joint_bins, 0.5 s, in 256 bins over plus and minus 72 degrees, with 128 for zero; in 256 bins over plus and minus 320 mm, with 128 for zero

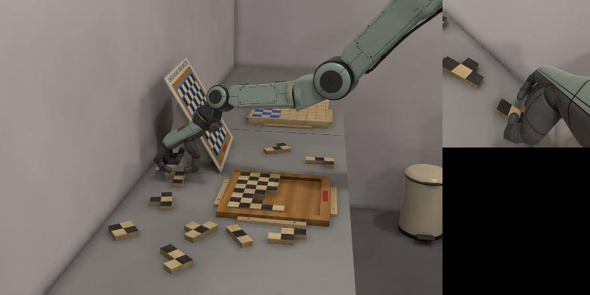R joints -14 33 48 21 -46 -34, 736 235 32, 2 2 -100, 78 62 3, 19, tips 22 30 129, 23 83 130, 8 52 90, -13 48 80. Torso joints 826. Base. Camera -345 1291 660, 61 -71 -34, -76 -65 0

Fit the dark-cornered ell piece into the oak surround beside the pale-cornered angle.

128 131 117 131 136 124 33 128 130 128 128 126 128 128 128 127 128 128 128 128 128 128 128
